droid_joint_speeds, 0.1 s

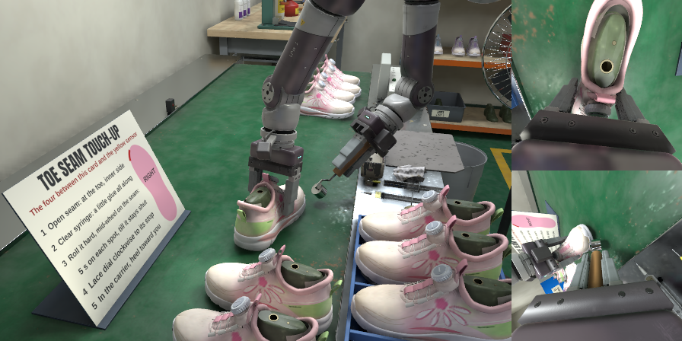R joints -4 44 72 68 -42 -51 -95, 420 -49 70, 50 55 -67, -43 -51 -74, 22. L joints -15 87 -6 73 -20 31 -63, 523 110 38, 2 18 -98, 100 -9 0, 68. Torso joints 856. Base. Camera 227 824 512, 37 -81 -46, -91 -42 0

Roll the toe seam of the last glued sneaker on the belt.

[-0.50, -0.22, 0.29, 0.18, 0.90, -0.26, -0.04, 0.87, 0.00, 0.00, 0.00, 0.00, 0.00, 0.00, 0.00, 0.39, 0.000, 0.000, 0.000, 0.00]
